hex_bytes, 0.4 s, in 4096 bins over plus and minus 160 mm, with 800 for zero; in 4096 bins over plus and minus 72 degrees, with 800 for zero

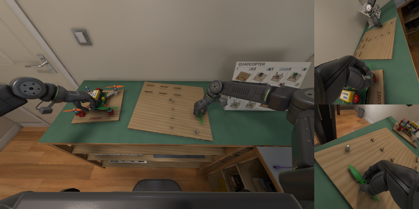R 271 541 367, 29 95 -11, -96 28 -8, 10, tips 13 28 104, 20 52 105, 6 50 105, -8 34 53, -18 33 48. L -318 393 303, 0 100 1, -78 0 -63, 9, tips 12 -29 104, 20 -49 105, 6 -52 105, -8 -36 47, -19 -35 42. Base. Head 0 50. Camera 565, 0 77 64, 100 0 0

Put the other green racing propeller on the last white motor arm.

7FB8097987D07EA800FFF80380D7FA8008008007FA7F27FF8017FF7DD80A80E7E2800800800800800800FFF800800800800800800800800800800800800800800800800800800800800
